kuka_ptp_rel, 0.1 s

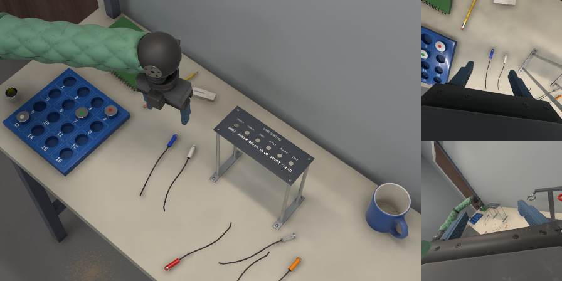R joints 65 31 -17 99 -65 73 -8, 766 -151 485, 5 100 -7, 95 -7 -29, 110. L joints 84 99 -73 125 94 -98 -104, 494 606 141, 4 5 -100, 77 -64 0, 78. Torso joints 508. Camera 430 -175 1278, 11 51 -85, 98 -20 0

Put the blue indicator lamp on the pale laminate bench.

L: PTP_REL {A1 -0.02, A2 -0.07, A3 0.01, A4 -0.01, A5 0.10, A6 -0.05, A7 0.08}
L: GRIP(80.6)
